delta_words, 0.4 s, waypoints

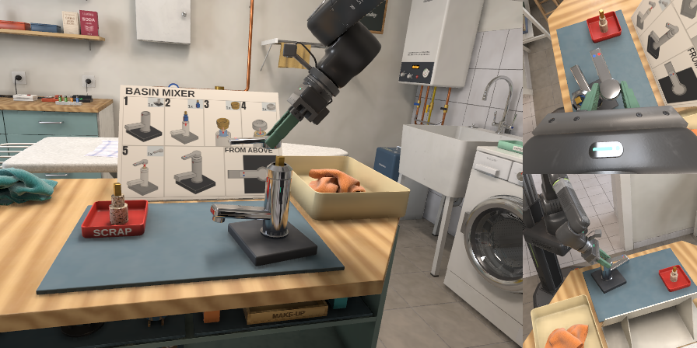R 29 132 674, -62 79 -2, -2 1 100, 39. Camera 330, 2 29 96, 100 -6 0

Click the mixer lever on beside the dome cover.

R right 15 up 14 near 63 ccw 8 tipleft 3 close 39
